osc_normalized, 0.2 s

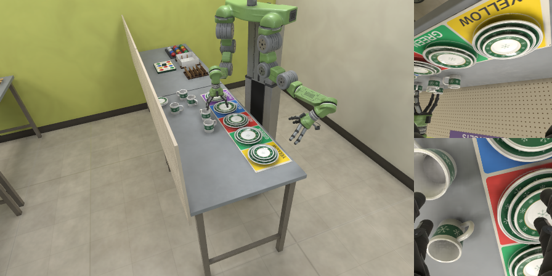R 329 -28 940, 0 0 -100, -85 53 0, 126, tips 18 -72 147, 18 71 147, -18 71 146, -18 -72 147. L 258 541 974, 41 -53 -74, 79 61 0, 126, tips 19 101 127, 18 -102 129, -18 -102 128, -18 102 129. Base. Camera 1368 1232 1919, -47 -64 -61, -77 63 -7

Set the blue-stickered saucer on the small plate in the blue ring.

[0.155, -0.261, -0.005, 0.002, 0.004, -0.118, -1.00, 0.000, 0.000, 0.000, 0.000, 0.000, 0.000, 0.000, 0.000, 0.000, 0.000, 0.000, 0.000, 0.000, 0.000, 0.000, 0.000, 0.000, 0.000, -1.00, 0.000, 0.000, 0.000, 0.000, 0.000, 0.000, 0.000, 0.000, 0.000, 0.000, 0.000, 0.000, 0.000, 0.000, 0.000]
